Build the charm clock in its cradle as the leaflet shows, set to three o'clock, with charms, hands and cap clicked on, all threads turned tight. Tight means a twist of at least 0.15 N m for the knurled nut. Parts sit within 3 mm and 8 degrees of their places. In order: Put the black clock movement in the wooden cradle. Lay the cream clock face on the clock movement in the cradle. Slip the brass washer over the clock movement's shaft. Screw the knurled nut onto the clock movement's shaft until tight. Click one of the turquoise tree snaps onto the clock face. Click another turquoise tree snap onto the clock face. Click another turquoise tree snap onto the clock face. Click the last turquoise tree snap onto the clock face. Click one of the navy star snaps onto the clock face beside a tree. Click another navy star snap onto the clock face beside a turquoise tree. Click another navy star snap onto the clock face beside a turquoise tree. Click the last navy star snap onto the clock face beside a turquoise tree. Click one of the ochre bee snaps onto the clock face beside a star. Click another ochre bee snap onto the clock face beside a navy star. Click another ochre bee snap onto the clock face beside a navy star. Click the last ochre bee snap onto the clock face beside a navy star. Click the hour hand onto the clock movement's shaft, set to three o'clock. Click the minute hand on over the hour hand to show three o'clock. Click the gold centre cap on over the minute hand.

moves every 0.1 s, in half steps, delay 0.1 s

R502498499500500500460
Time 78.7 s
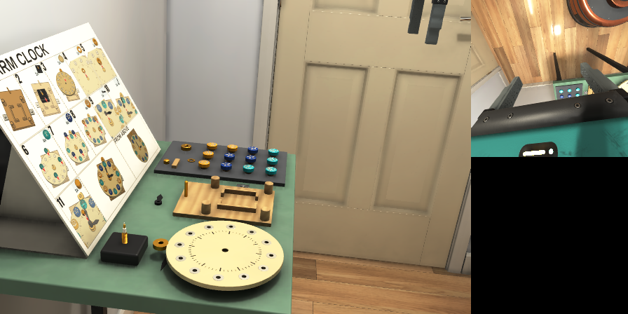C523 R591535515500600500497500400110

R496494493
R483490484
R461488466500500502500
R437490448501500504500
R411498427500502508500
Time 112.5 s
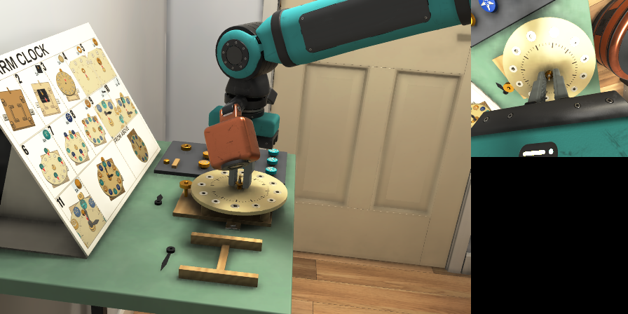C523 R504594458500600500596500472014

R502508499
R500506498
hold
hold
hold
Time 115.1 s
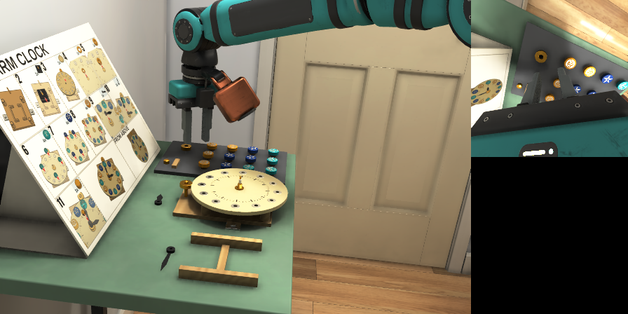C523 R480597514500600499585500553031

R482506514502496500500
R492500506
hold
hold
hold
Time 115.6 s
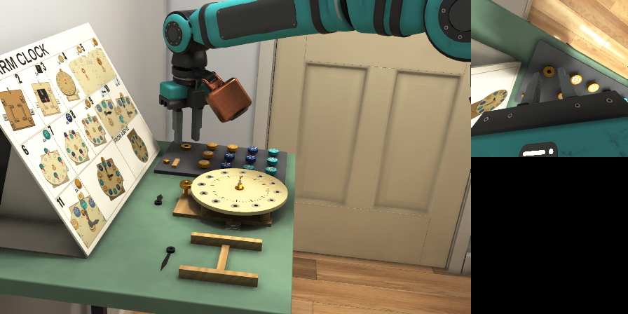C523 R476598517500600500583500555031

R500504498
R500512498
R500518498
R502520499
R502512499
hold
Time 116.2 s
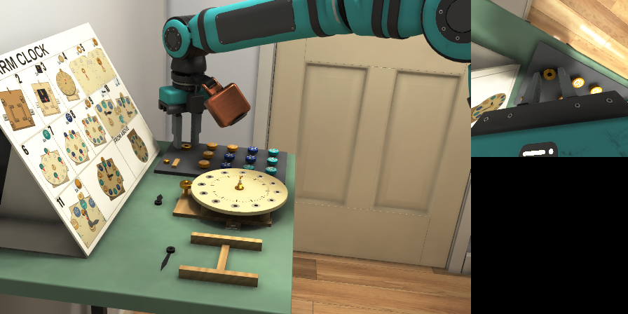C523 R476602517500600500583500555031

hold
hold
R500496498500500500469
hold
hold
R502498499
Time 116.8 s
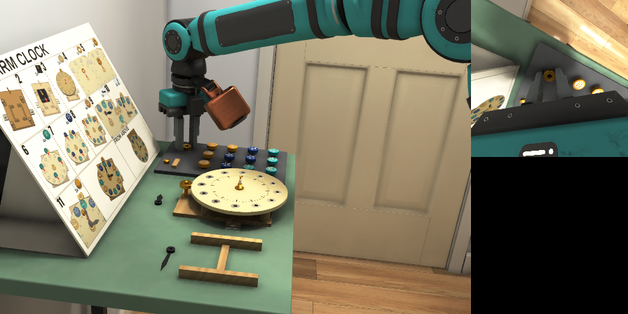C523 R476602517500600500583500555021

R503490495
R506478491
R514464475
R526458451500496500500
R540454419500492500500
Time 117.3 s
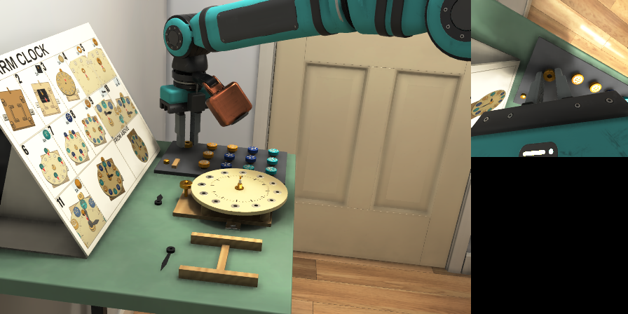C523 R478598514500600500583500555021

R550452395500488500500
R558452378500488500500
R564456372500486500500
R565460370500486500500
R565464368498486500500
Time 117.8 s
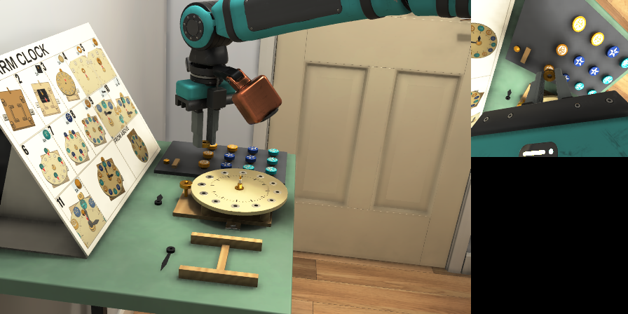C523 R489589489500600501578500563021

R564470373498488500500
R559478383498488500500
R552488397500490500500
R542496411498490500500
R533502430
